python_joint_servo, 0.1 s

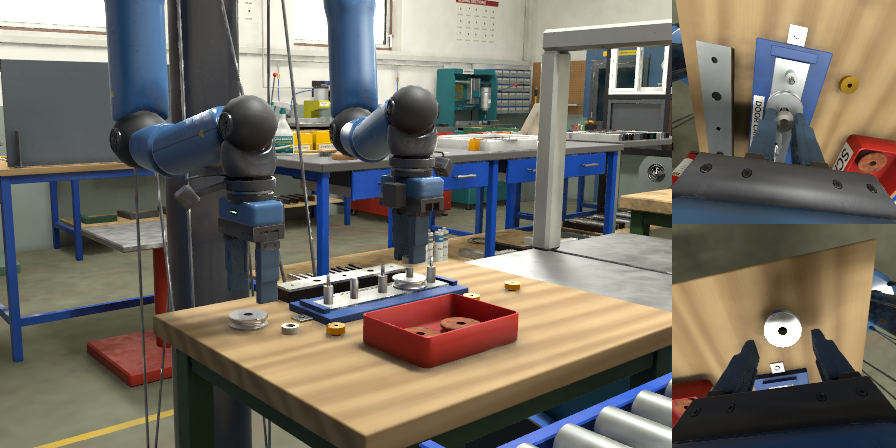R joints -3 -7 110 0 -103 -87, 389 -198 933, 0 1 -100, -100 0 0, 67. L joints -23 1 104 0 -105 -67, 412 75 949, 0 0 -100, 100 0 0, 23. Torso joints 822. Base. Camera 1235 -698 1191, -78 60 -17, 61 80 0
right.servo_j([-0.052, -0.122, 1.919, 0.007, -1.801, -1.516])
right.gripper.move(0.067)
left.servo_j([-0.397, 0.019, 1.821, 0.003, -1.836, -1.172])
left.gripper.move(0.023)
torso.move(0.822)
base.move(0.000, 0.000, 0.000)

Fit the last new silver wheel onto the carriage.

right.servo_j([-0.036, -0.124, 1.911, 0.000, -1.790, -1.534])
left.gripper.move(0.011)
